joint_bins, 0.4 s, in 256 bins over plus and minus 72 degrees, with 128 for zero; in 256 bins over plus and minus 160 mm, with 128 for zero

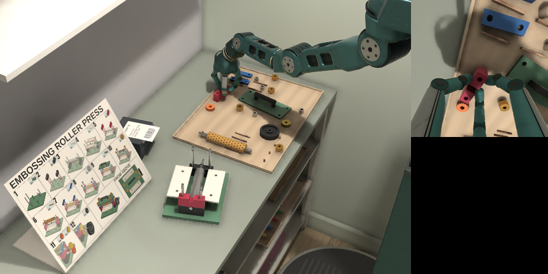R joints 24 49 35 13 -45 160, 638 -234 39, 0 0 -100, -99 17 0, 22, tips 0 -24 153, 16 9 151, -14 8 150. Torso joints 697. Base. Camera -133 1345 1303, 36 -67 -65, -88 -48 1

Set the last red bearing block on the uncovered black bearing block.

128 126 141 126 117 131 13 128 128 128 128 128 128 128 128 128 128 128 128 128
